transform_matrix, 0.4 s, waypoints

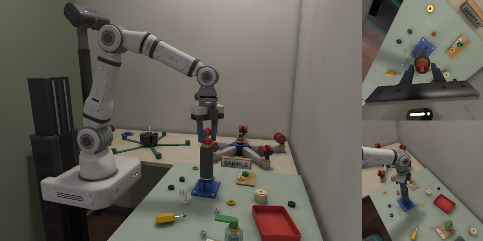R 523 29 204, -1 0 -100, 74 67 -1, 45. Camera 704 -822 465, -30 93 -22, 95 31 -1
matrix: -0.674 0.739 -0.007 0.523 0.739 0.674 0.000 0.029 0.005 -0.005 -1.000 0.204; gripper: 0.045

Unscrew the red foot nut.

matrix: 0.190 0.982 -0.008 0.523 0.982 -0.190 -0.002 0.029 -0.003 -0.007 -1.000 0.204
